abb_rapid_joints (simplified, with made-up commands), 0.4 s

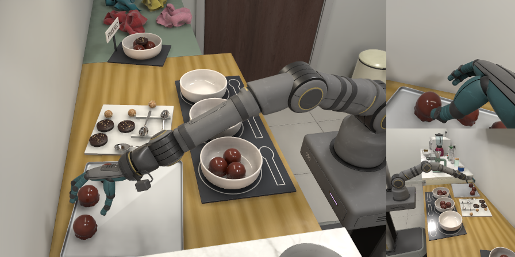R joints -9 59 -2 55 125 -6 -90, 772 101 75, 45 31 -84, 86 -39 32, 59, tips 13 4 105, 18 75 106, 4 75 106. Torso joints 488. Base. Camera 625 615 697, -13 -76 -64, -99 16 0
MoveAbsJ [-8.9,59.5,-2.2,55.4,125.3,-6.3,-90.2], v10, fine, tool0;
g_MoveTo 58.6;
Set_thumb [12.9,4.0,104.7];
Set_index [17.8,75.3,105.8];
Set_middle [3.5,75.1,105.7];
Set_torso [487.7];
Set_base [0.0,0.0,0.0];

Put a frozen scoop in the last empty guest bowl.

MoveAbsJ [-9.3,69.9,-0.4,43.1,124.6,-8.8,-90.6], v150, fine, tool0;
g_MoveTo 58.5;
Set_thumb [12.9,3.7,104.7];
Set_index [17.7,75.4,105.7];
Set_middle [3.6,75.3,105.7];
Set_base [-0.1,0.0,0.0];
